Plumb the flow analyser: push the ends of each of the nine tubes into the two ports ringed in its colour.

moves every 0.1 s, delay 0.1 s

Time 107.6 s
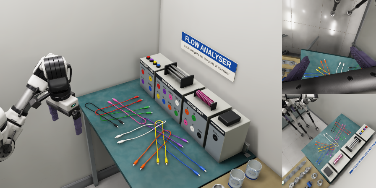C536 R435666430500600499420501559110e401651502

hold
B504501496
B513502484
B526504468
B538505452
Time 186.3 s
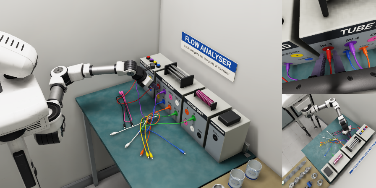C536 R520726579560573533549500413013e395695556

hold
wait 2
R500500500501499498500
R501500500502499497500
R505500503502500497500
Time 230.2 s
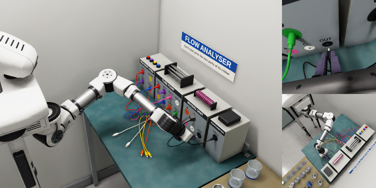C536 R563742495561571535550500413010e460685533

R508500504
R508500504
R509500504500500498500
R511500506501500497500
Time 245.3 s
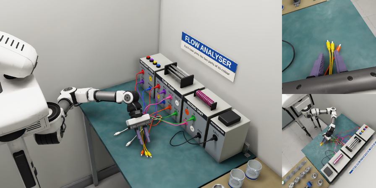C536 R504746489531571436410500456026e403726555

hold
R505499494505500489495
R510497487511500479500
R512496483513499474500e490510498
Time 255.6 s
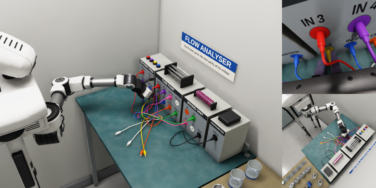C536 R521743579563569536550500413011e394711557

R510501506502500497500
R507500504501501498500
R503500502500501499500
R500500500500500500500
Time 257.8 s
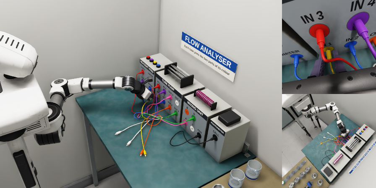C536 R521743579566565537549500413023e392713556

R500500500500500500477
hold
hold
hold
hold
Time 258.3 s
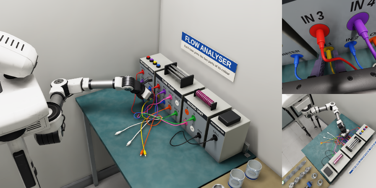C536 R521743579566565537549500413020e392713556

hold
hold
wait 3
R500499500499500502500
R501499501498500504500
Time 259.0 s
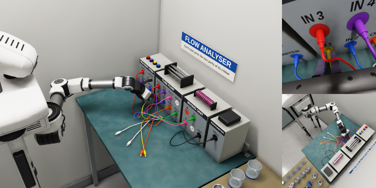C536 R521743579566565537549500413010e392713556

R505499503
R510500506501499499500
R515500509502499496500
R519500511503500495500
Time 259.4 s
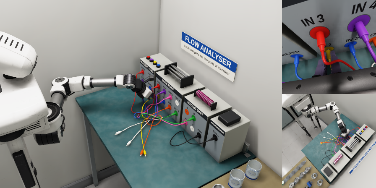C536 R521743579563569536549500413010e394711557

R517500510
hold
R510500507502500497500
R506500504501500498500
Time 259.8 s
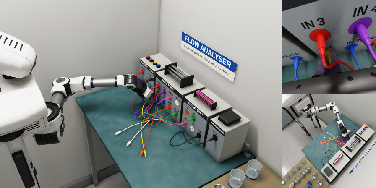C536 R522743580563568536549500413010e395711557

R501500501500500499500
R498500499500500500500
R498500499
R498500499500500501500
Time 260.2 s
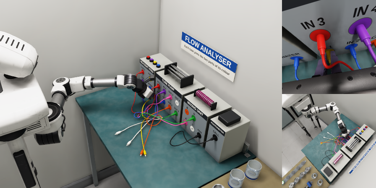C536 R522743580564568536549500413010e394711557

hold
hold
R498500499500500500513
hold
hold
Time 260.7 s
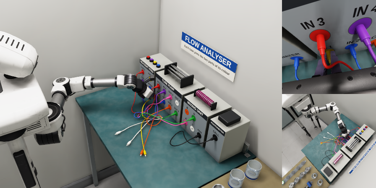C536 R522743580563568536549500413010e394711557

hold
hold
hold
R494495496e494493500
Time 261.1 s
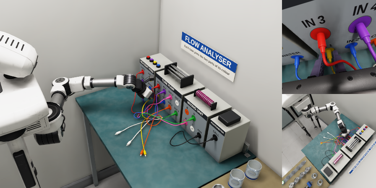C536 R521743579563568536549500413023e394711557

R486488491500502500500
R471479483499508500500
R458473474499515501500
R454470465500520501500
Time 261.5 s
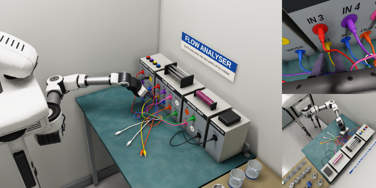C536 R513737574566569531543500410023e387708556

R459471457500525501500
R474474447499529501500
R488477439499532500503
R498483434499534500500
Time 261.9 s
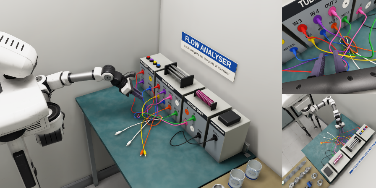C536 R499725555572569506508501400023e369705551

R501489434499536501500
R503497436500536501500
R504504439500536501500
R505512442499536500500
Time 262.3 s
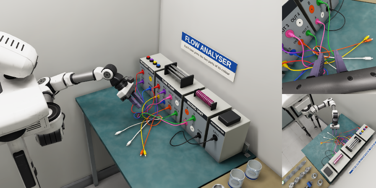C536 R499722529566570472460501408026e374709553

R505517445499536500500
R505521447500535501500
R504524449500535501500
R503530454500535501500
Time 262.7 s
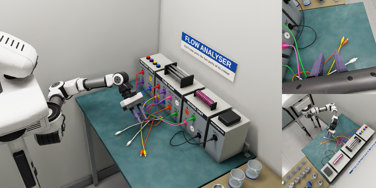C536 R501729506543571444421500439026e390717556

R503535462500533500500
R501536476500527500500
R500532489500519500500
R500519498500510500500
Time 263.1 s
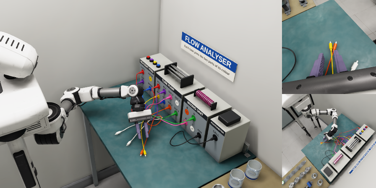C536 R502743493516570431402500478026e407726555

R500507500
hold
hold
R503498492503499488495
